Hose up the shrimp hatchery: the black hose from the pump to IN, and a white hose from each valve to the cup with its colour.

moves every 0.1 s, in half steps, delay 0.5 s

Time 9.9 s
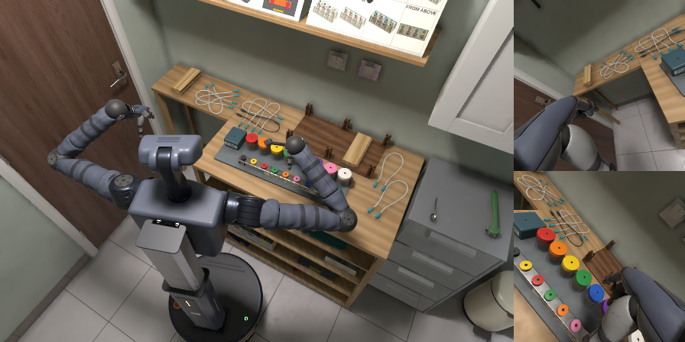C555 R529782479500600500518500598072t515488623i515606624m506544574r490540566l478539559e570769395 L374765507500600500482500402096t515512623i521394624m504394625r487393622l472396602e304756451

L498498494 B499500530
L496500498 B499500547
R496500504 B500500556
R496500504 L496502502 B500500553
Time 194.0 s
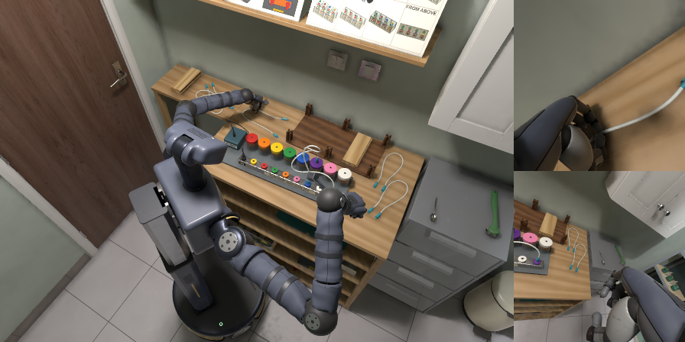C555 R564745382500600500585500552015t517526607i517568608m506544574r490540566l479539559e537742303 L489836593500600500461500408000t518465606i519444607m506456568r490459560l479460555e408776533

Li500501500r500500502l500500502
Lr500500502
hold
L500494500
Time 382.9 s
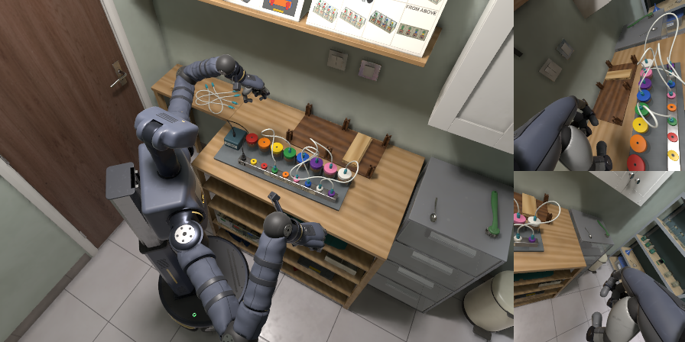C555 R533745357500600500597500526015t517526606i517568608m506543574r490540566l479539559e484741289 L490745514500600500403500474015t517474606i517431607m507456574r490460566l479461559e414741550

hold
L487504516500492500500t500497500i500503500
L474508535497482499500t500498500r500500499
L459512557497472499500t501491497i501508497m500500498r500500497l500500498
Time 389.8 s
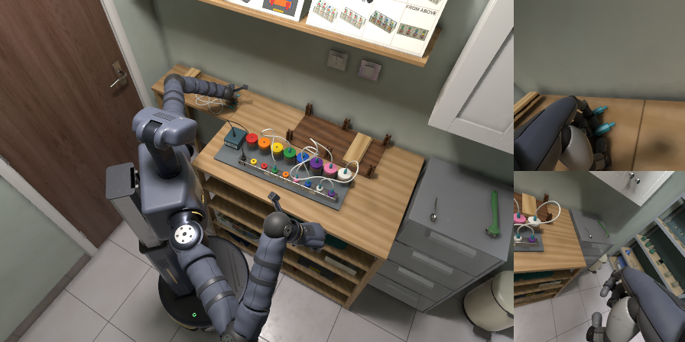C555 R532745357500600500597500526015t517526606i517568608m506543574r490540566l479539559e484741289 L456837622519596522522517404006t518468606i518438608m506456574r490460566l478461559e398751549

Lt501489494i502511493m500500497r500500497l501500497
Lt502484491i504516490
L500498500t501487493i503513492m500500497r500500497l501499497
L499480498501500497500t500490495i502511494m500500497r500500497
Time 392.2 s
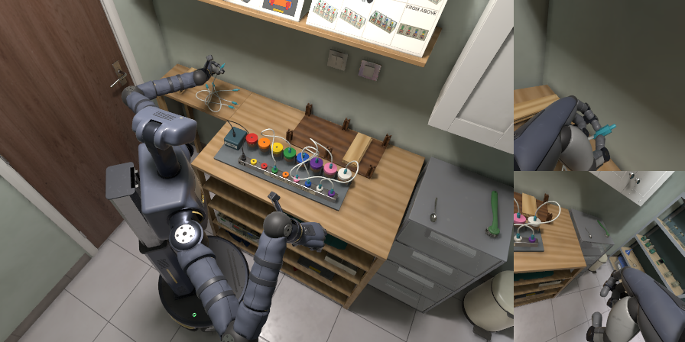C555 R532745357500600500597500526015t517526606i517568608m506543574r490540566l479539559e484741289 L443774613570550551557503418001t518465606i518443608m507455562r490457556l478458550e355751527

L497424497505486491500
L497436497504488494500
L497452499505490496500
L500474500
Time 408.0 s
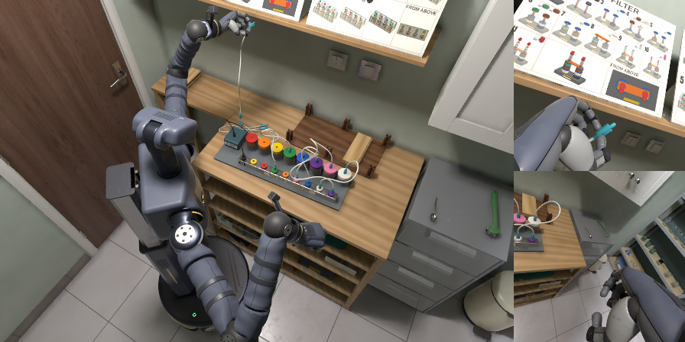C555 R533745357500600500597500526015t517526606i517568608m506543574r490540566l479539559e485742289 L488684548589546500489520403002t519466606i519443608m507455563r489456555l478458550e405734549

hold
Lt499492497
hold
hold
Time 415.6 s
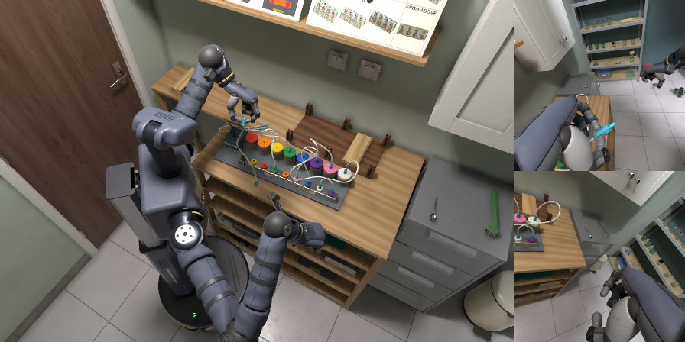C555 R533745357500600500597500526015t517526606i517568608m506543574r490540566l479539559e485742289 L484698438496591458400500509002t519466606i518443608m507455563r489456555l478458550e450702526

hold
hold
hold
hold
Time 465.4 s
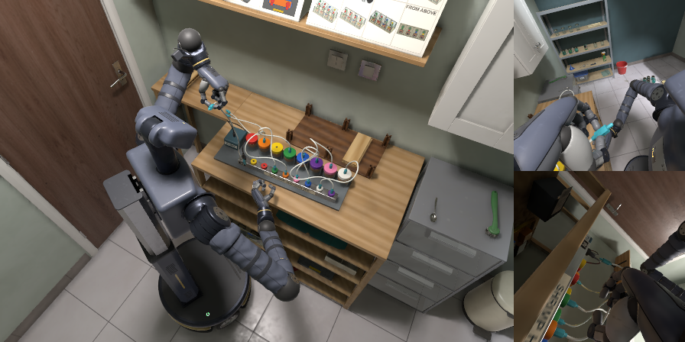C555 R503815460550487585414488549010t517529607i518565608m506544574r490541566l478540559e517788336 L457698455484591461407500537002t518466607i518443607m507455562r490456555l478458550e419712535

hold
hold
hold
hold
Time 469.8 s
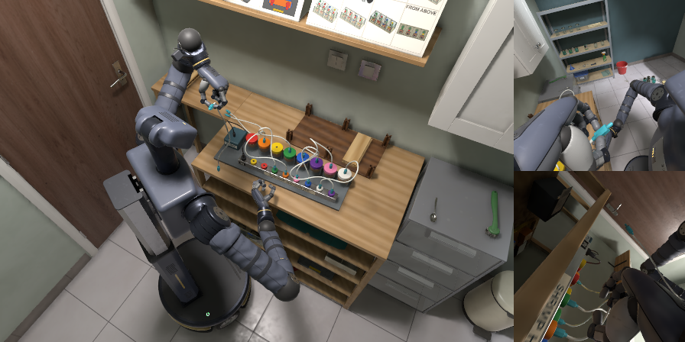C555 R503815460550488585414488549010t517529607i518565608m506544574r490541566l478540559e518788336 L457698455484591461407500537002t518466607i518443607m507455562r490456555l478458550e419712535

hold
hold
hold
hold
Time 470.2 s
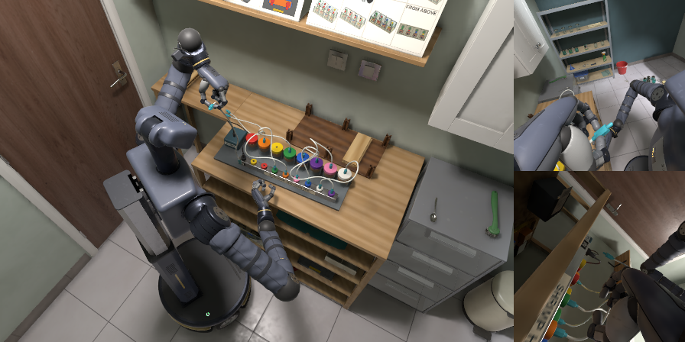C555 R503815460550488585414488549010t517529607i518565608m506544574r490541566l478540559e518788336 L457698455484591461407500537002t518466607i518443607m507455562r490456555l478458550e419712535

hold
hold
hold
hold
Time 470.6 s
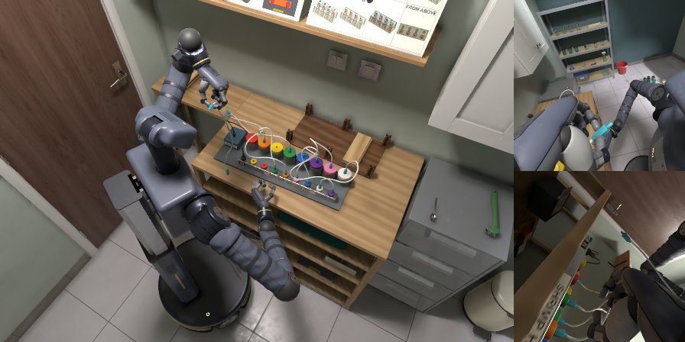C555 R503815460550488585414488549010t517529607i518565608m506544574r490541566l478540559e518788336 L457698455484591461407500537002t518466607i518443607m507455562r490456555l478458550e419712535

hold
hold
hold
hold
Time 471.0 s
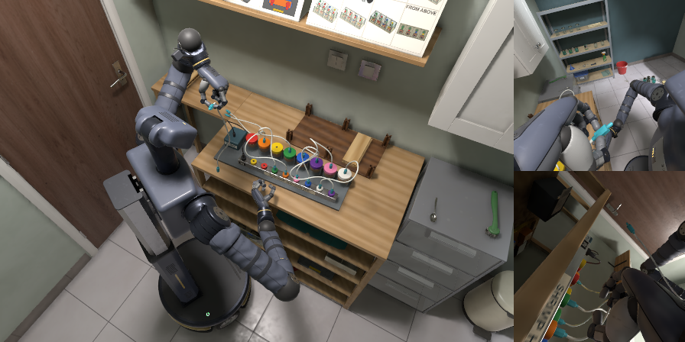C555 R503815460550488585414488549010t517529607i518565608m506544574r490541566l478540559e518788336 L457698455484591461407500537002t518466607i518443607m507455562r490456555l478458550e419712535

hold
hold
hold
hold
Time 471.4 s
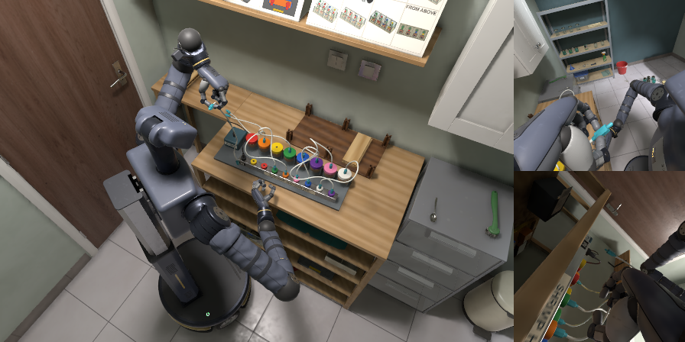C555 R503815460550488585414488549010t517529607i518565608m506544574r490541566l478540559e518788336 L457698455484591461407500537002t518466607i518443607m507455562r490456555l478458550e419712535

hold
hold
hold
hold
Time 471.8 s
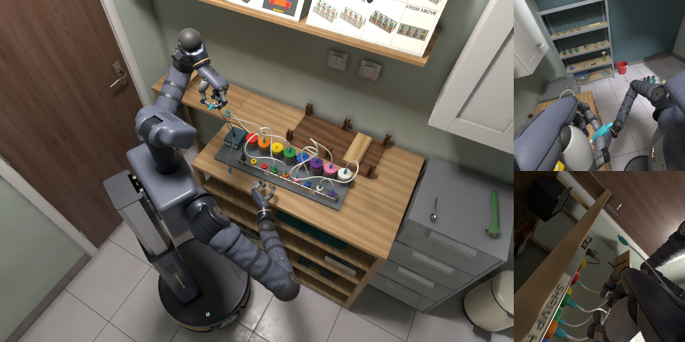C555 R503815460550488585414488549010t517529607i518565608m506544574r490541566l478540559e518788336 L457698455484591461407500537002t518466607i518443607m507455562r490456555l478458550e419712535

hold
hold
hold
hold
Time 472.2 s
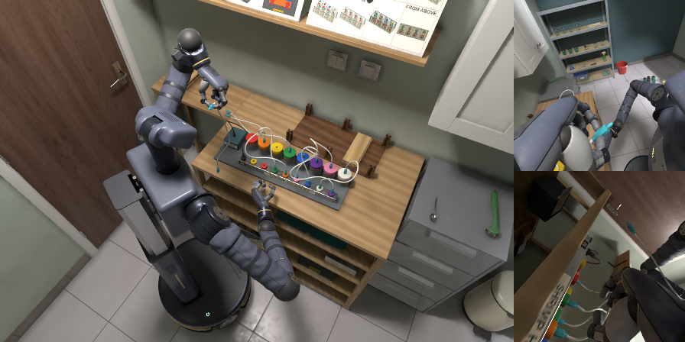C555 R503815460550488585414488549010t517529607i518565608m506544574r490541566l478540559e518788336 L457698455484591461407500537002t518466607i518443607m507455562r490456555l478458550e419712535

hold
Lt501491496i502507496m500500501l501500501
hold
hold
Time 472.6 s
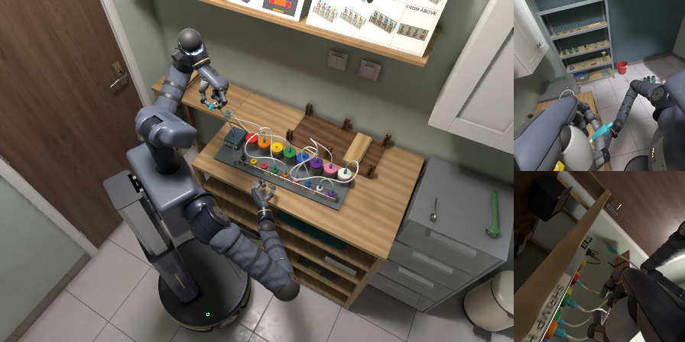C555 R503815460550488585414488549010t517529607i518565608m506544574r490541566l478540559e518788336 L457698455484591461407500537002t518466607i518443607m507455562r490456555l478458550e419712535

hold
hold
hold
hold
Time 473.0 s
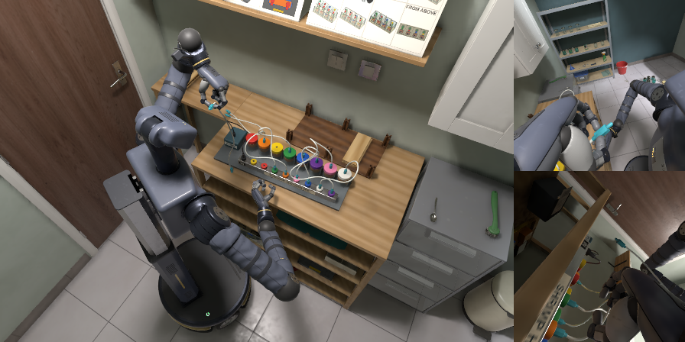C555 R503815460550488585414488549010t517529607i518565608m506544574r490541566l478540559e518788336 L457698455484591461407500537002t518466607i520443607m507455563r490456556l478458551e419712535

hold
hold
hold
hold
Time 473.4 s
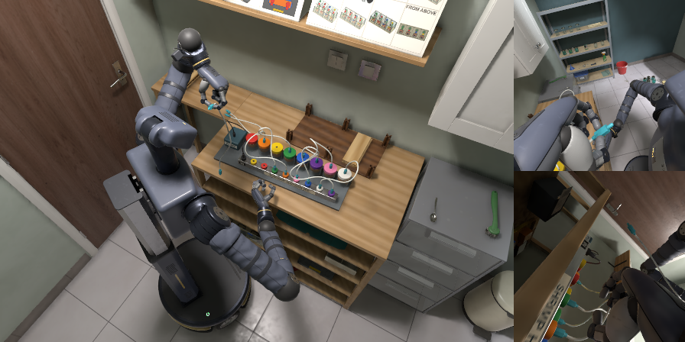C555 R503815460550488585414488549010t517529607i518565608m506544574r490541566l478540559e518788336 L457698455484591461407500537002t518466607i520443607m507455563r490456556l478458551e419712535

hold
hold
hold
hold
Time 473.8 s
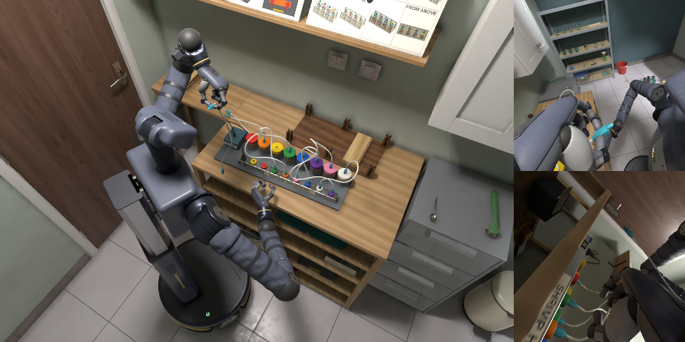C555 R503815460550488585414488549010t517529607i518565608m506544574r490541566l478540559e518788336 L457698455484591461407500537002t518466607i520443607m507455563r490456556l478458551e419712535

hold
hold
hold
hold
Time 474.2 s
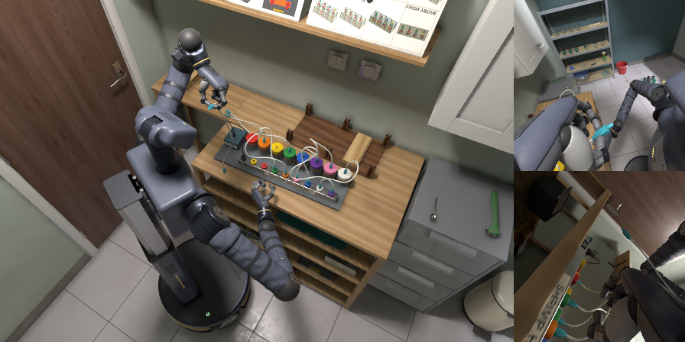C555 R503815460550488585414488549010t517529607i518565608m506544574r490541566l478540559e518788336 L457698455484591461407500537002t518466607i520443607m507455563r490456556l478458551e419712535

hold
hold
hold
hold
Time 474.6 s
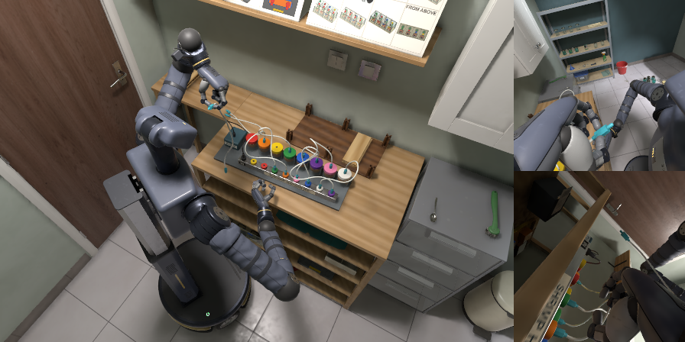C555 R503815460550488585414488549010t517529607i518565608m506544574r490541566l478540559e518788336 L457698455484591461407500537002t518466607i520443607m507455563r490456556l478458551e419712535

hold
hold
hold
hold
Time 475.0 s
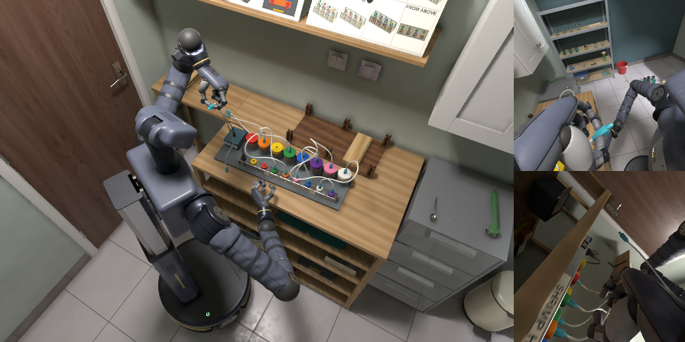C555 R503815460550488585414488549010t517529607i518565608m506544574r490541566l478540559e518788336 L457698455484591461407500537002t518466607i520443607m507455563r490456556l478458551e419712535

Lt503491496
hold
hold
hold
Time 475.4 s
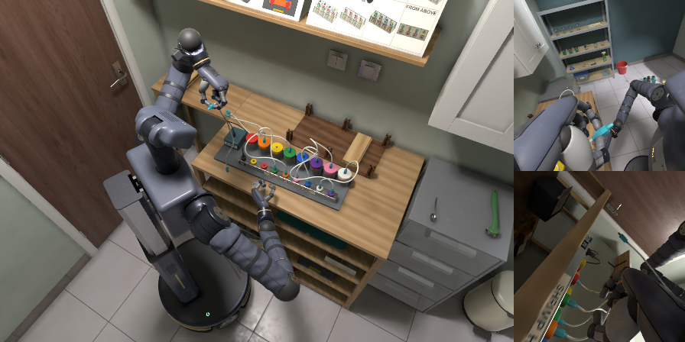C555 R503815460550488585414488549010t517529607i518565608m506544574r490541566l478540559e518788336 L457698455484591461407500537002t518466607i520443607m507455563r490456556l478458551e419712535

hold
hold
R497500500
R483494501496500501500
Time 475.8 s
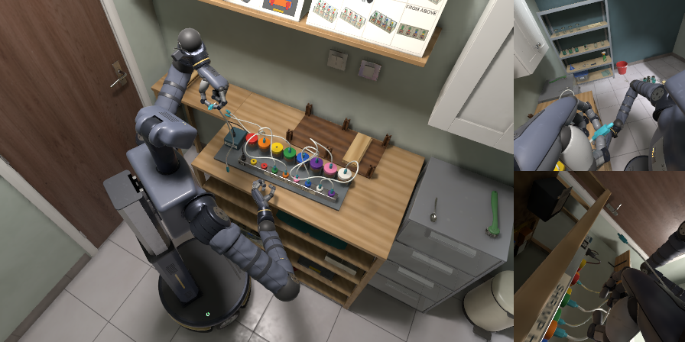C555 R503815460550488585414488549010t517529607i518565608m506544574r490541566l478540559e518788336 L457698455484591461407500537002t519466607i520443607m507455563r490456556l478458551e419712535

R466488502490502503500
R448482503484502505500
R437480505482498507500
R437480505481494505500e471530490
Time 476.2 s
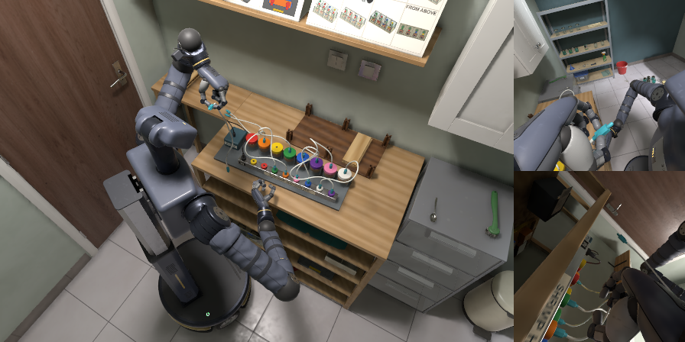C555 R503815460550487585414488549010t517529607i518565608m506544574r490541566l478540559e517788336 L457698455484591461407500537002t519466607i520443607m507455563r490456556l478458551e419712535

R441484506484490503500e494514505
R442484508486486501500e524492527
R435488511483480501500e549474548
R427492515482476499500
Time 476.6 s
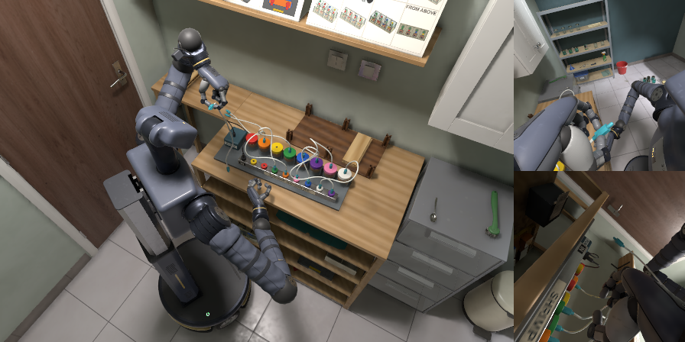C555 R495813461551496586415489551010t517529607i518565608m506544574r490541566l478540559e512793334 L457698455484591461407500537002t519466607i520443607m507455563r490456556l478458551e419712535

R424494515483478498500
R422494512485484497500
R425496509486488498500
R434496507489492499500
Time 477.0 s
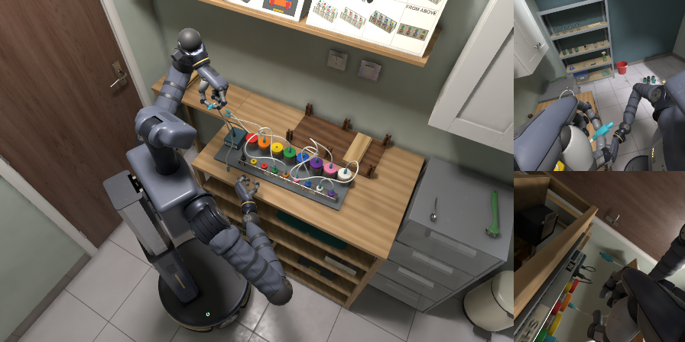C555 R482810462544508589411493545010t517529607i518565608m506544574r490541566l478540559e516792339 L457698455484591461407500537002t519466607i520443607m507455563r490456556l478458551e419712534

R448496506492494499500
R461496503493496501500
R478498502
hold
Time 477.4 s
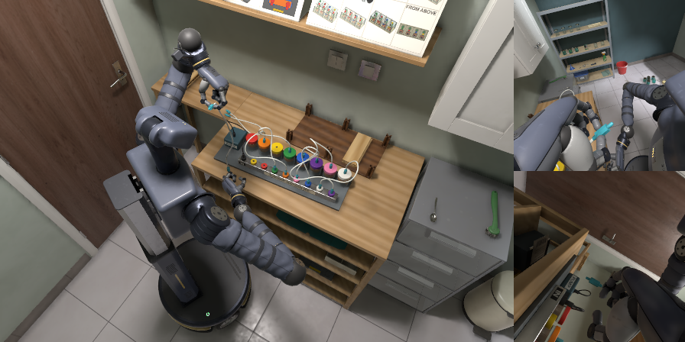C555 R465809465532518593405499532010t517529607i518565608m506544574r490541566l478540559e526788357 L457698455484591461407500537002t519466607i520443607m507455563r490456556l478458551e419712535

hold
hold
hold
hold
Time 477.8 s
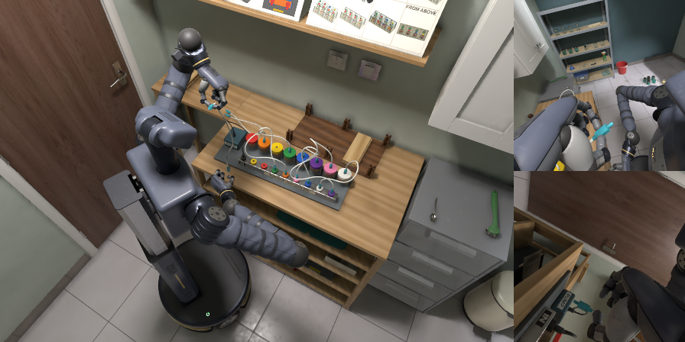C555 R454808466528523593404501529010t517529607i518565608m506544574r490541566l478540559e527789367 L457698455484591461407500537002t519466607i520443607m507455563r490456556l478458551e419712535

R501498502
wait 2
R501500502
R504504512503500500500
R508506522
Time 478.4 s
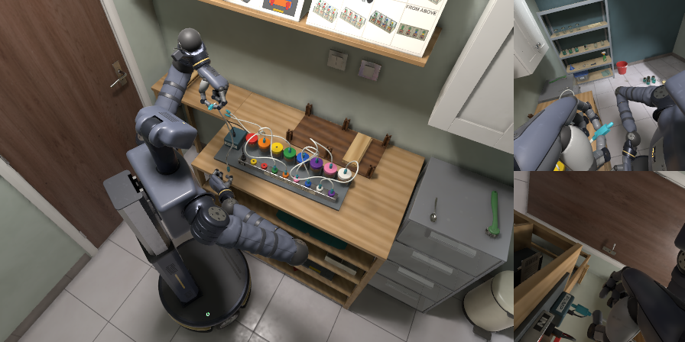C555 R454808467528524593404501529010t517529607i518565608m506544574r490541566l478540559e527789367 L457698455484591461407500537002t519466607i520443607m507455563r490456556l478458551e419712535

R509508531503500500500
R512510537503500500500
R512510537503500500500e500502523
R511508532
R507504525
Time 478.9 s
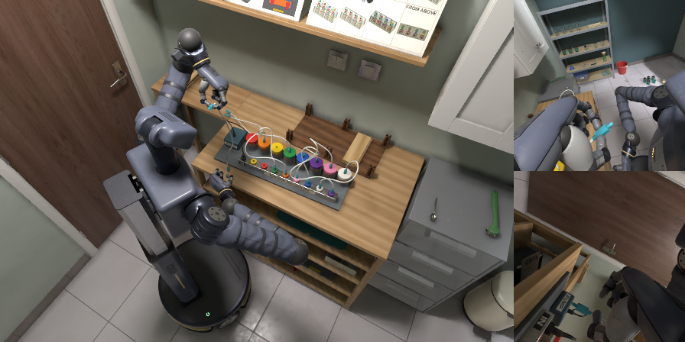C555 R455809468528523593404501529010t517529607i518565608m506544574r490541566l478540559e527790368 L457698455484591461407500537002t519466607i520443607m507455563r490456556l478458551e419712535

R505504516
R502502509
hold
hold
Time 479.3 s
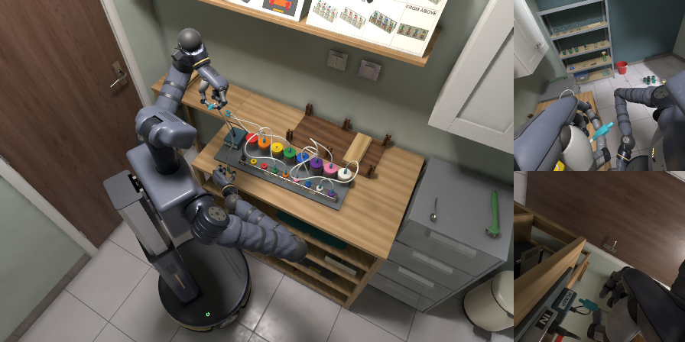C555 R457810476528521594404500529010t517529607i518565608m506544574r490541566l478540559e527790372 L457698455484591461407500537002t519466607i520443607m507455563r490456556l478458551e419712534

hold
hold
hold
R500500497
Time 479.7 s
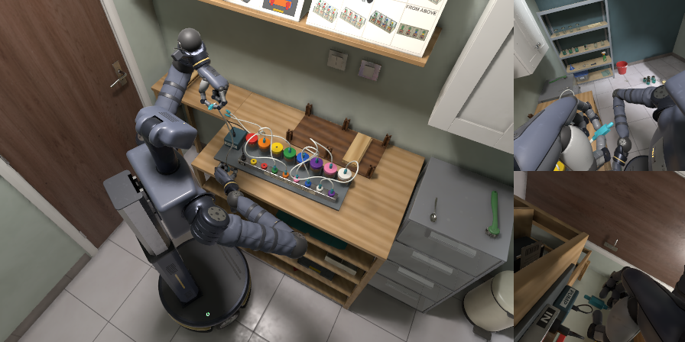C555 R458811479528521594404500529010t517529607i518565608m506544574r490541566l478540559e527790374 L457698455484591461407500537002t519466607i520443607m507455563r490456556l478458551e419712534

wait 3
Rt500505500i500495500
hold
Ri501495500
Ri501495500
Rt500501500i501495500
Rt501503497i501494496m500500499r500500499l501500499
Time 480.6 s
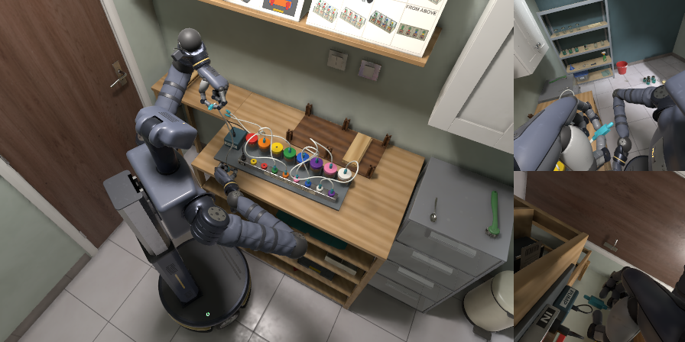C555 R458811479528521594404500529010t517529607i518565608m506544574r490541566l478540559e527790374 L457698455484591461407500537002t519466607i520443607m507455563r490456556l478458551e419712534

R503500500501502502500t502511493i502489492m500500497r500500497l501500498 L501502502
R518500501503512500500t502517489i503485489l501500497 L509510505507500497500
R535502502503522500500t502516492i503487492m500500497r500500497 L519520511513500494500
R548500505504530499500t502517492i503484492m500500497r500500497l500500498 L524528514518500493500
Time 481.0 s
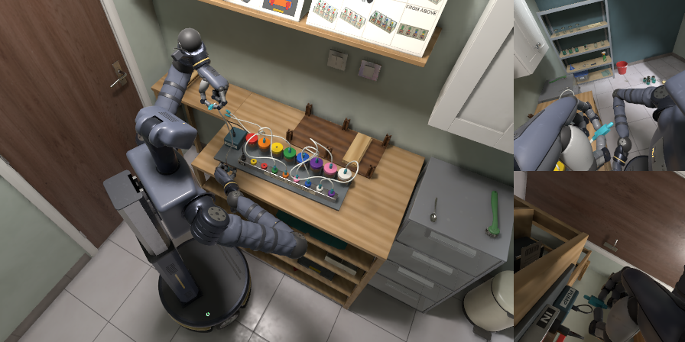C555 R458811479528521594404500529003t517533607i519559609m506544574r490541566l478540559e527790374 L457698455484591461407500537002t519466607i520443607m507455563r490456556l478458551e419712534

R556502506503536497500t502516492m500500497l500500498 L527532517519498492500
R559502509503538497500i503484491m500500497r500500497l500500498 L526532520519498492500
R558502512500538497500e485520507 L526530520519498492500
R557504516500536497500m500500497r500501497l500501498e488516517 L525530518518498493500
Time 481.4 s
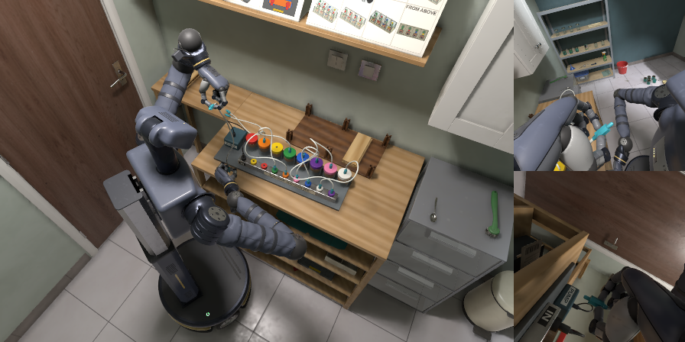C555 R462811479535520591407499536001t518535605i519557606m507544571r490541563l479540557e525793371 L459700456486593465407500537002t519466607i520443607m507455563r490456556l478458551e419712534

R558504520500536497500 L525532518518500493500
R556502524499536498500m500500497r500501498l500501498 L525532518518500493500
R552496530497536500500 L525532518518498493500
R549490535500536500500 L525532518518498493500
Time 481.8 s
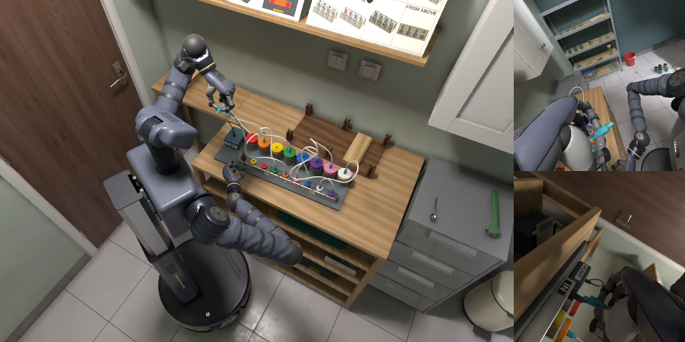C555 R476812480559518579420500560000t517535605i519557608m507544567r490540559l479540554e521798370 L465707461492597478407500536002t519466607i520443607m507455563r490456556l478458551e420713535

R545486540503534500500m500501499r499501499l500501499e480514558 L525532518518498493500
R541480544503532503500 L525532518518498493500
R540476547503530503500 L525532518518498493500
R539474545503526503500 L525532518518498493500
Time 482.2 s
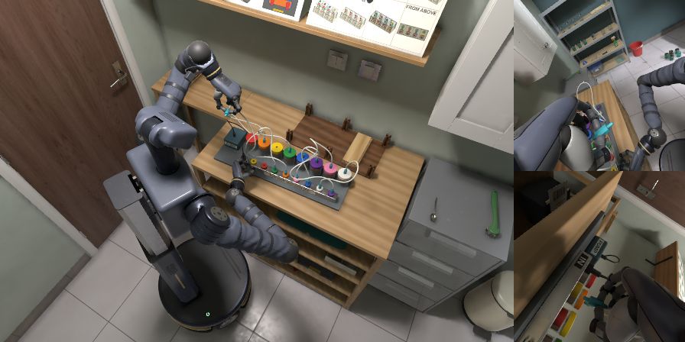C555 R488812485577518561438501578000t517535605i519557608m507544564r490541557l478541552e518802376 L471714465496600491406500535002t519466607i520443607m507455563r490456556l478458551e421715535

R541474544503522503500 L525530518519500492500
R543472540501516504500 L527532517519500492500
R544474539500514503500e503480542 L527532517518498493500
R545480540498514501500 L525530516516498495500
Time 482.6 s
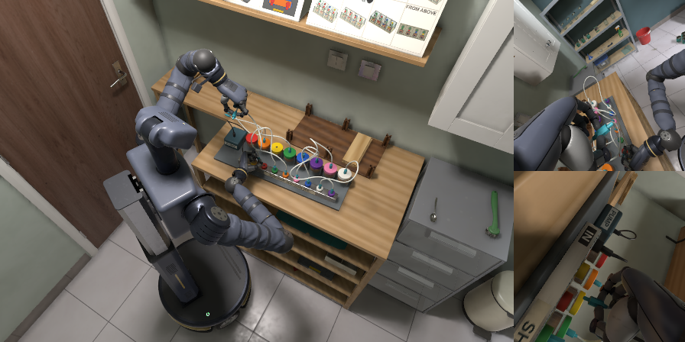C555 R498808493589518541458499591001t517535605i519557608m507545563r490542556l478542551e513804389 L476721470501600504406499534002t519466607i520443607m507455563r490456556l478458551e422716535

R545488540497514500500 L520524515515500493500
R539498538497512497500 L510514510509500495500
R529506530498510494500
R517504517t502518490i503482489r500501500 L500500500
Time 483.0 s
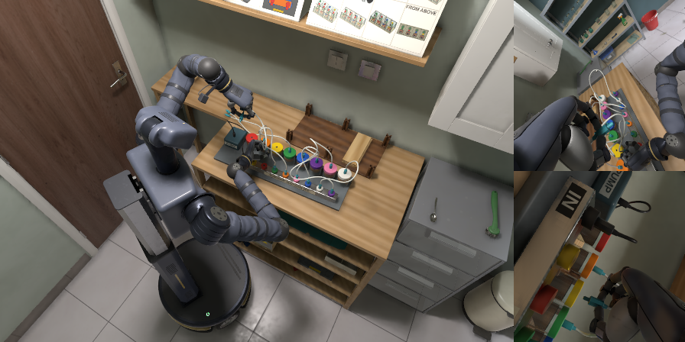C555 R506803501593520530470498595001t517535605i519557608m507545563r490542556l478542551e512802399 L481727474505599516406500533002t519466607i520443607m507455563r490456556l478458551e423718536

R507502505502502499500
hold
hold
hold
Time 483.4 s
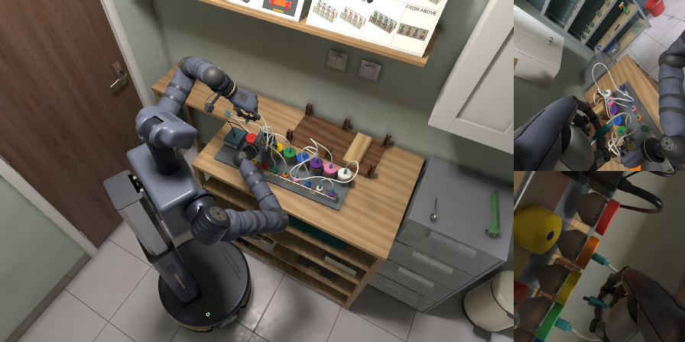C555 R516802509596519520480500598001t517535605i519557608m507545563r490542556l478542551e510799406 L485731477508597524406500533002t519466607i520443607m507455563r490456556l478458551e423719536

hold
hold
R497506500509500508500
R494512499515500516500
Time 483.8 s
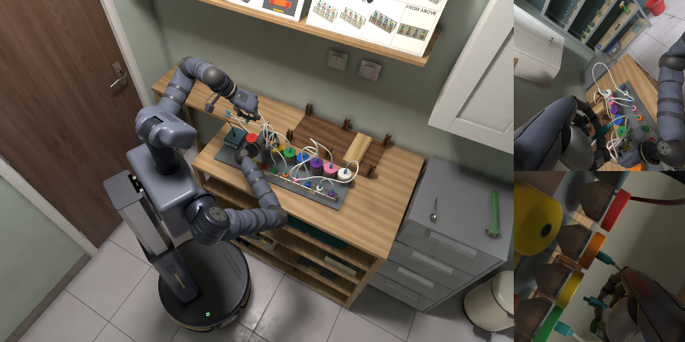C555 R517802510597518518481499598001t517535605i519557608m507545563r490543556l478542551e510799407 L485731476509597524406500533002t519466607i520443607m507455563r490456556l478458551e423719536

R497518500512500511500
R499520498
R500520500
R498516501 L500500500
R498510501500502500500
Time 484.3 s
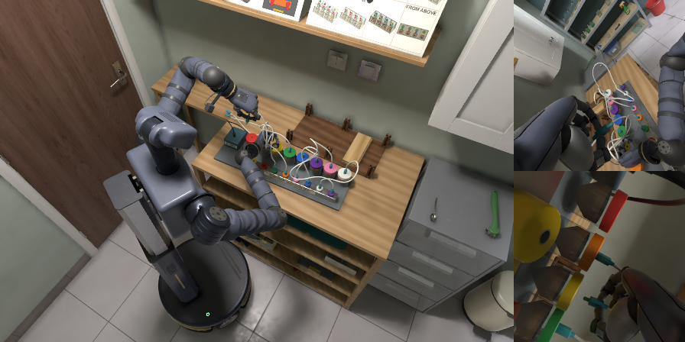C555 R516804510595523520482491598001t517535605i518557608m507545563r490543556l478542551e509801406 L485731476508597524405500533002t519466607i520443607m507455563r490456556l478458551e423719536

R500506500
Re504494502
hold
hold
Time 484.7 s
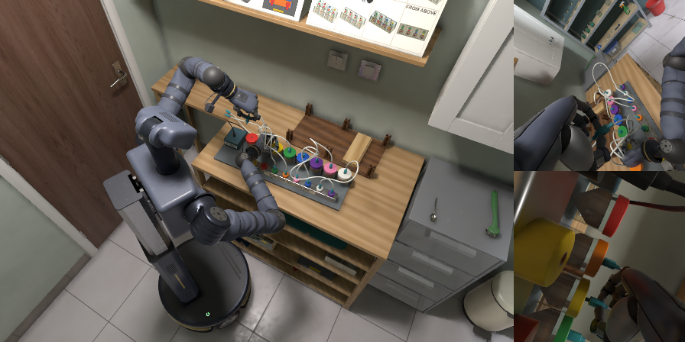C555 R516807510595523520482490598001t516535605i518557608m507545563r490543556l478542551e508803404 L485731476508597524405500533002t519466607i520443607m507455563r490456556l478458551e423719536

hold
R502508499
R503514497t505524484i506476482
R502518496t505525483i506475481
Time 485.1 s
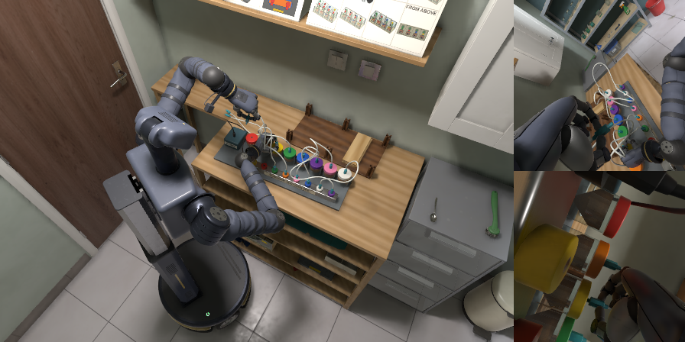C555 R516807510595523520482490598001t516535605i518557608m507545563r490543556l478542551e508802405 L485731476509597524405500533002t519466607i520443607m507455563r490456556l478458551e423719536

R502520496t505526483
R503522495
R505524496
R506526495
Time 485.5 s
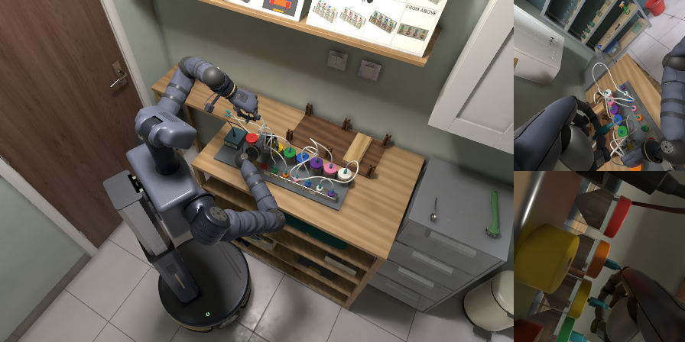C555 R516808510595523520482490598000t516536605i518557608m507545563r490543556l478542551e508802405 L485731476509597524405500533002t519466607i520443607m507455563r490456556l478458551e423719536

R506528495t507524483i506474479
hold
hold
hold
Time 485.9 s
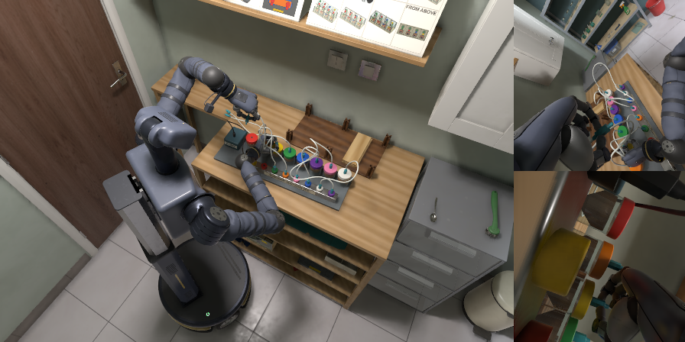C555 R516809510595523520482489598000t514537605i518558609m507545563r490543556l478542551e508803404 L485731476509597524405500533002t519466607i520443607m507455563r490456556l478458551e423719536

hold
R502510499497500500500t505516491i504480488
R500502500500500500500t501504498i501494498
R500500500t500499500i500501500
